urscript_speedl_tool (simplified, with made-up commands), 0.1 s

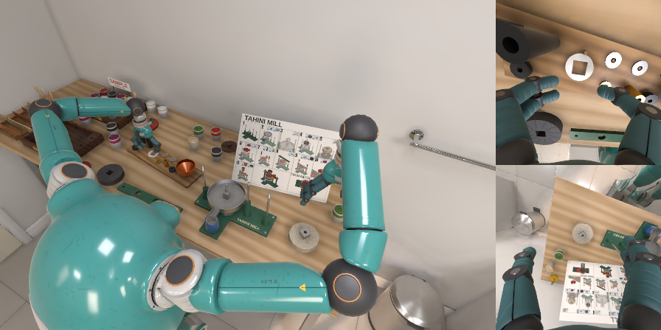R 241 582 446, 1 100 0, -99 1 12, 126, tips 0 -75 146, 12 74 147, -12 74 147. L -437 868 946, 0 100 0, 93 0 -38, 52, tips 0 35 133, 12 -34 134, -12 -35 134. Base. Camera 926, 2 71 70, 100 -3 0

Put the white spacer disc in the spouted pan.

right: speedl(in_tool([0.000, 0.000, 0.000, 0.00, 0.00, 0.00]), a=5)
right: rq_move(0)
right: set_thumb([0.000, 0.000, 0.000])
right: set_index([0.000, 0.000, 0.000])
right: set_middle([0.000, 0.000, 0.000])
left: speedl(in_tool([0.006, -0.009, 0.002, 0.00, 0.00, 0.00]), a=5)
left: rq_move(149)
left: set_thumb([0.000, 0.000, 0.000])
left: set_index([0.000, 0.000, 0.000])
left: set_middle([0.000, 0.000, 0.000])
set_base([0.000, 0.000, 0.00])
